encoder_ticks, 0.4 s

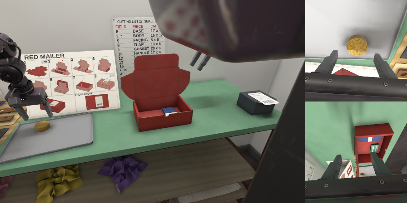R joints 90 50 -111 86 -50 25 41, 531 -184 216, 0 50 -86, -100 0 0, 62. L joints 46 64 -71 64 -51 -5 84, 500 507 71, 21 0 -98, 0 100 0, 78. Torso joints 927. Base. Camera -144 192 434, 85 -21 -48, -24 -97 0
3070,2616,788,3026,1481,2334,2510,62,2577,2776,1237,2773,1473,1985,3004,78,927,0,0,2048

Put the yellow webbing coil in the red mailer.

3070,2617,788,3027,1481,2334,2510,62,2552,2709,1225,2668,1522,2008,2963,78,927,0,0,2048
